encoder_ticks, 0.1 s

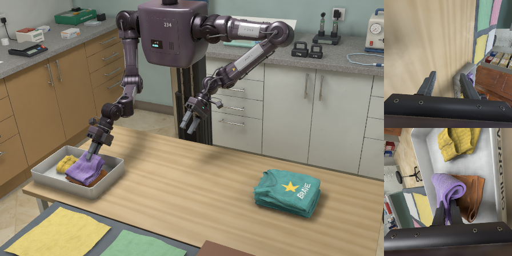R joints 13 -6 -29 82 41 -51 -95, 625 -80 89, 70 -10 -71, -70 10 -71, 10. L joints -18 95 -47 144 28 -36 -28, 360 229 159, 72 -20 -67, 64 -18 75, 50. Torso joints 822. Base. Camera 1679 1015 985, -76 -44 -47, -47 88 -5
2199,1981,1721,2985,2516,1470,970,10,1848,3130,1512,3681,2366,1642,1724,50,822,0,0,2048

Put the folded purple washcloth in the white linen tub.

2183,1985,1721,2986,2503,1489,978,7,1848,3130,1512,3681,2366,1642,1724,50,822,0,0,2048
